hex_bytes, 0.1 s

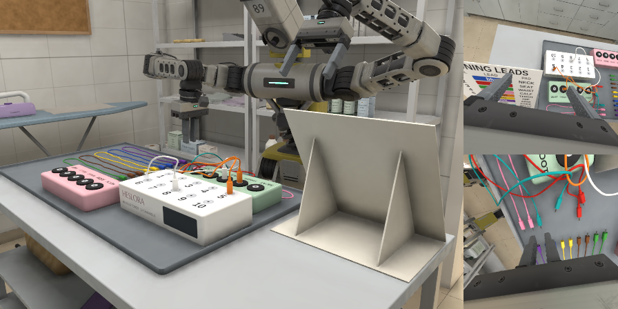R -135 267 1204, -7 99 7, -70 0 -71, 17. L 156 48 863, -48 79 -39, -64 0 77, 110. Base. Camera 388, 0 26 97, 100 2 0

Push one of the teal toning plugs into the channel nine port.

81F7F487980C746801D7D800800800800800800000800800800
